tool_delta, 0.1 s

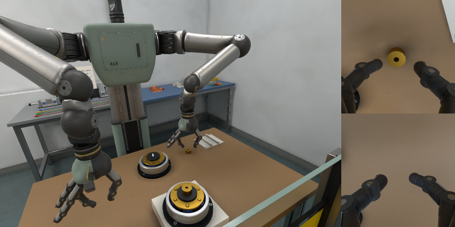R -215 379 364, 0 100 0, -91 0 -41, 29, tips 0 -24 145, 23 100 131, 0 23 146, -23 102 129. L 61 451 740, 0 100 -1, 100 0 -10, 43, tips 0 31 145, 23 -99 133, 0 -29 147, -23 -99 133. Base. Camera 494, -2 36 93, 100 6 0

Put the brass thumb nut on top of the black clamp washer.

R500500500500500500501t500501500i500502498m500500500r500500500 L499497510500500481497t500498500i500496496m500502500r500495496 B500500500
